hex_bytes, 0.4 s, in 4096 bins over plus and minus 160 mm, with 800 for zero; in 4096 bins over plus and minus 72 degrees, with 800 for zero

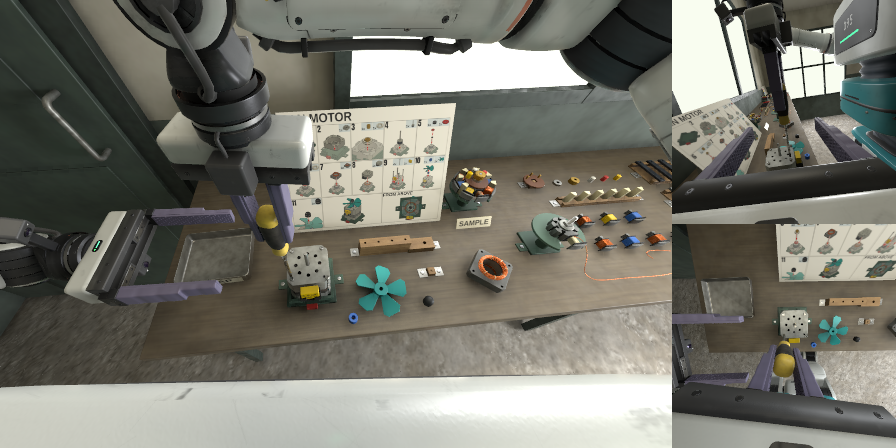R -89 286 195, 0 100 0, 100 0 -6, 29. L -178 316 185, 99 5 10, 10 0 -100, 112. Base. Head -1 54. Camera 1354, 0 81 59, 100 0 0

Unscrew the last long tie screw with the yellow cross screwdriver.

821A067628008007F2FF7800800800800800800205800800800800800
